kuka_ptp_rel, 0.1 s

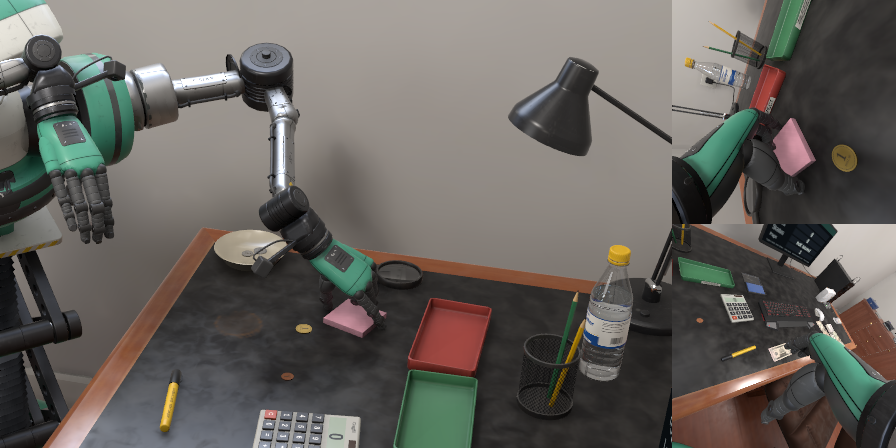R joints 130 19 -77 107 -101 102 -95, 468 45 274, 0 0 -100, 100 0 0, 96, tips 15 -12 123, 21 106 124, 4 106 125, -13 107 122, -28 104 102. L joints -28 103 29 113 47 -70 62, 523 469 12, -15 34 -93, -91 -40 0, 62, tips 14 6 124, 14 -99 125, 6 -43 74, -10 -40 66, -21 -39 60. Torso joints 119. Camera 1802 -448 986, -73 50 -46, 55 84 4

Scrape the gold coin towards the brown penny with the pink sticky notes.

L: GRIP(56.4)
L: SET_thumb({thumb_x 0.5, thumb_y -4.1, thumb_z -0.6})
L: SET_index({index_x 0.6, index_y 3.8, index_z 0.0})
